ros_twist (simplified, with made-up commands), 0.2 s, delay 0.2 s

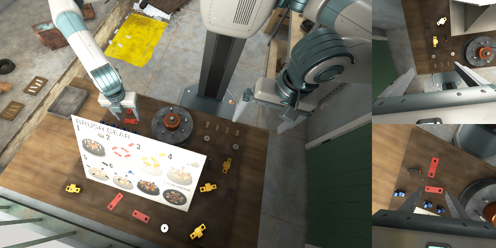R 586 -323 55, 0 0 -100, -25 97 0, 74. L 580 162 276, 0 0 -100, 0 -100 0, 128. Base. Camera 867 -1 746, -42 -9 -90, -28 96 3

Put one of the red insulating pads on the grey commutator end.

right_twist: {linear: {x: 0.002, y: 0.003, z: -0.024}, angular: {x: 0.00, y: 0.00, z: 0.00}}
right_gripper: {position: 0.074}
left_twist: {linear: {x: 0.000, y: 0.000, z: 0.000}, angular: {x: 0.00, y: 0.00, z: 0.00}}
left_gripper: {position: 0.128}
cmd_vel: {linear: {x: 0.000, y: 0.000}, angular: {z: 0.00}}
